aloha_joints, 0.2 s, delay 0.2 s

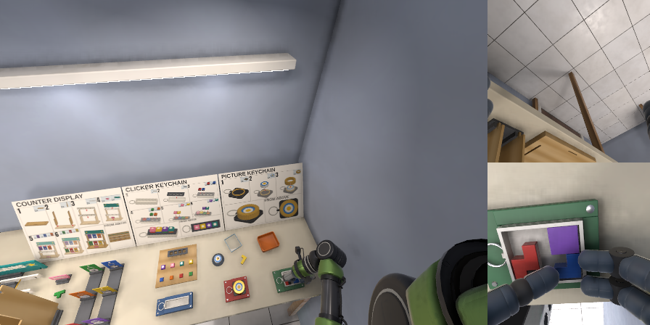R joints 30 -16 105 38 -108 67, 318 -274 846, 0 5 -100, 0 -100 -5, 15, tips 0 -16 129, 12 16 131, -12 16 131. L joints 75 -20 125 -42 -69 -110, 93 581 976, 1 34 -94, -74 63 22, 126, tips 0 75 145, 12 -74 147, -12 -74 147. Torso joints 741. Base. Camera 112 -14 1751, 71 -13 -69, -18 -98 0
[1.316, -0.346, 2.185, -0.729, -1.212, -1.913, 1.00, 0.000, 0.075, 0.145, 0.012, -0.074, 0.147, -0.012, -0.074, 0.147, 0.516, -0.283, 1.829, 0.671, -1.891, 1.163, 0.12, 0.000, -0.016, 0.129, 0.012, 0.016, 0.131, -0.012, 0.016, 0.131, 0.741, 0.000, 0.000, 0.000]

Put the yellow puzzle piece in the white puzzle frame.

[1.316, -0.346, 2.185, -0.729, -1.212, -1.913, 1.00, 0.000, 0.075, 0.145, 0.012, -0.074, 0.147, -0.012, -0.074, 0.147, 0.509, -0.294, 1.854, 0.671, -1.888, 1.160, 0.20, 0.000, -0.023, 0.129, 0.012, 0.023, 0.131, -0.012, 0.023, 0.130, 0.741, 0.000, 0.000, 0.000]
